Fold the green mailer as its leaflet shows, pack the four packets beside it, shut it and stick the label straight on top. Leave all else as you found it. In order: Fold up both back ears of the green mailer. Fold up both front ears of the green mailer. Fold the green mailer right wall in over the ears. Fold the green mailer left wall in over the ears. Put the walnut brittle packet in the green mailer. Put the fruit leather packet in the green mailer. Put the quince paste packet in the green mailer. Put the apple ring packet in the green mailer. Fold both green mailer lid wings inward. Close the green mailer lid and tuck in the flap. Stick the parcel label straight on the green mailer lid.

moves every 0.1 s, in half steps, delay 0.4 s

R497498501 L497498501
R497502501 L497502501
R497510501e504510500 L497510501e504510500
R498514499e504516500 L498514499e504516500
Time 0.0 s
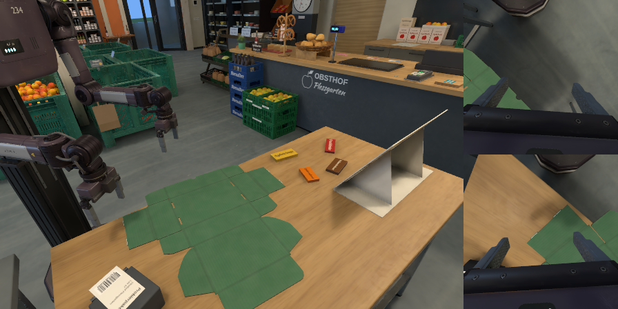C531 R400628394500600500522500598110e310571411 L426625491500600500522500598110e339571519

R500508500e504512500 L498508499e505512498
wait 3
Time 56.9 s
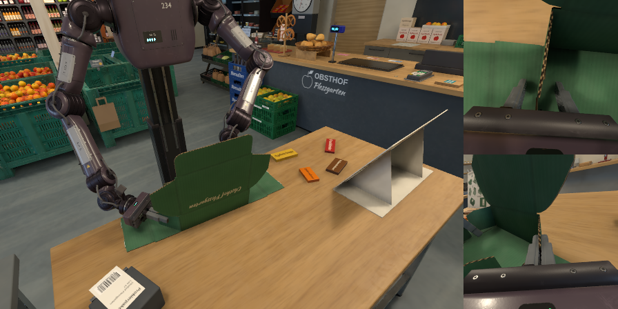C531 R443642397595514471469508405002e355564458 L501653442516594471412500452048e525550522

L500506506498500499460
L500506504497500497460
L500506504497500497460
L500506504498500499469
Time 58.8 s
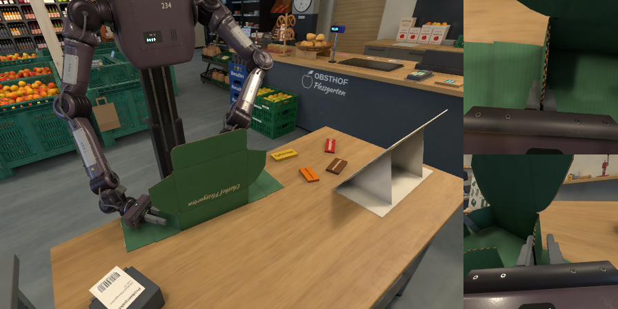C531 R442642398595509470470503405020e358565459 L500653442516594471412500452002e525550522

R443494518
R441492519
R455492516499496502500
R486498509499488508500
R513504505499480513500
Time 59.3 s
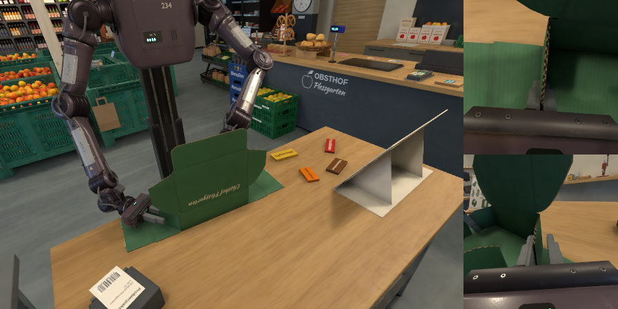C531 R439642399595509470470503405020e355564460 L500653442516594471412500452002e525550522

R523506503498478516500
R532506506499476514500
R563502514501474509500
R587500519500476504500
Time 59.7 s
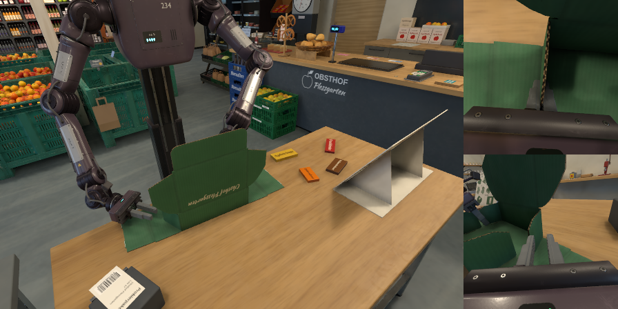C531 R430641403596511474474502404020e347561460 L500653442516594471412500453002e525550522

R583498518499482502500
R559498513500490500500
R529498507500496500500
R493498502500502500500
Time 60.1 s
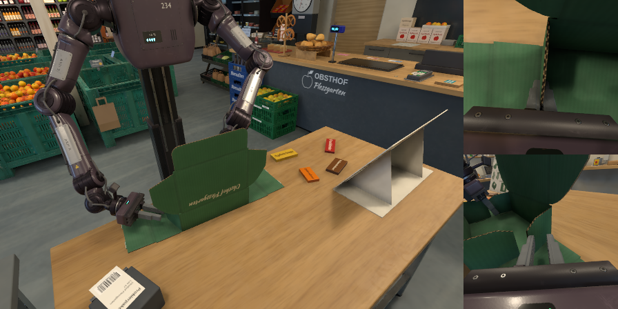C531 R438642404598520492492500400020e351558451 L500653442516594471412500452002e525550522

R449498493500510500500
R416498484500516500500
R404498481500518500500
R411498480503520503500 L500498504500500496500
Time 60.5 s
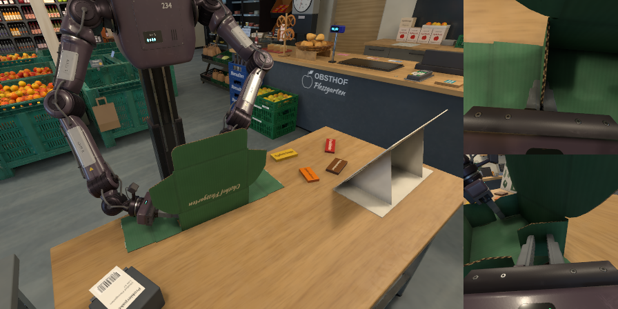C531 R452642406598521501501500400020e361559447 L500653442516594471412500452002e525550522

R428496482509522510500e441484528 L499470504506500485500
R444492484513522516500 L496440500512500475500
R458492488517522517500 L491428496514500469500
R466494489519522518500 L487428495516500470500
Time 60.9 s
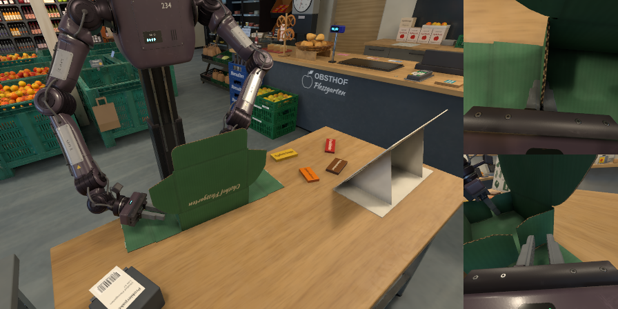C531 R436642403597521491490500400020e350558451 L500653442516594471412500452002e525550522

R470494490518520520500 L484426492517500468500
R472492489518518520500 L480428490515500467500e412546467
R474494490518518520500 L477430487514500469500e384560482
R474494494518520520500 L475434488514500469500e373556490
